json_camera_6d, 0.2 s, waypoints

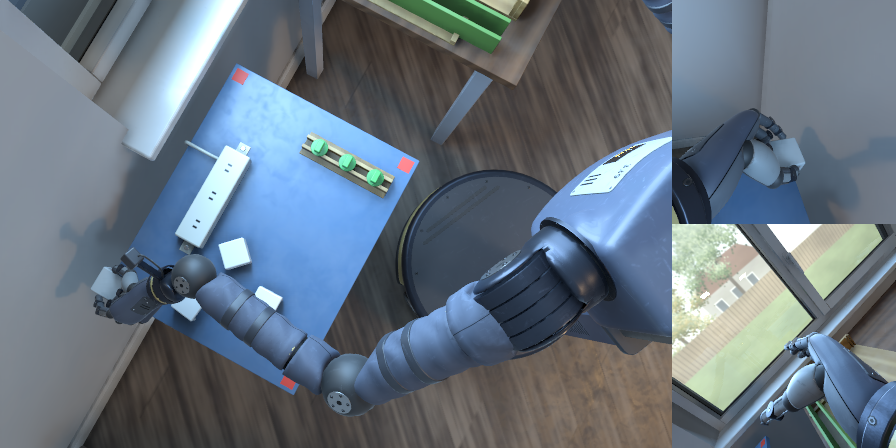R 251 -476 938, -98 18 8, -19 -98 -3, 96, tips 15 -12 123, 21 106 124, 4 106 125, -13 107 122, -28 104 102. L -419 113 1137, -64 -29 71, 50 -86 9, 29, tips 15 -16 124, 15 -77 125, 6 -45 63, -10 -43 56, -22 -42 51. Base. Camera 1210, 1 -10 -99
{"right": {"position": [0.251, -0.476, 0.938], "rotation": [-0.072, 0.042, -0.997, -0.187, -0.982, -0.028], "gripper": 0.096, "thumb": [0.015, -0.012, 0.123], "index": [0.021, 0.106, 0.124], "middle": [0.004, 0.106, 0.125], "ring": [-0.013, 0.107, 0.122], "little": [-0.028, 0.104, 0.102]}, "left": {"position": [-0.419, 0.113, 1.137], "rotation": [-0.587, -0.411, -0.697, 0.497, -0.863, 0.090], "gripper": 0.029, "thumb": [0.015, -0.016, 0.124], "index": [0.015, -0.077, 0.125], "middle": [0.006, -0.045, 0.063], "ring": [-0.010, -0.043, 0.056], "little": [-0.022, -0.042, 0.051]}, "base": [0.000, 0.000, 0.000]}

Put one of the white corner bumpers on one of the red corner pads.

{"right": {"position": [0.251, -0.476, 0.937], "rotation": [-0.071, 0.042, -0.997, -0.187, -0.982, -0.028], "gripper": 0.096, "thumb": [0.015, -0.012, 0.123], "index": [0.021, 0.106, 0.124], "middle": [0.004, 0.106, 0.125], "ring": [-0.013, 0.107, 0.122], "little": [-0.028, 0.104, 0.102]}, "left": {"position": [-0.428, 0.120, 1.154], "rotation": [-0.592, -0.406, -0.696, 0.485, -0.870, 0.095], "gripper": 0.014, "thumb": [0.016, -0.029, 0.122], "index": [0.016, -0.065, 0.123], "middle": [0.006, -0.045, 0.063], "ring": [-0.011, -0.044, 0.055], "little": [-0.021, -0.041, 0.051]}, "base": [0.000, 0.000, 0.001]}
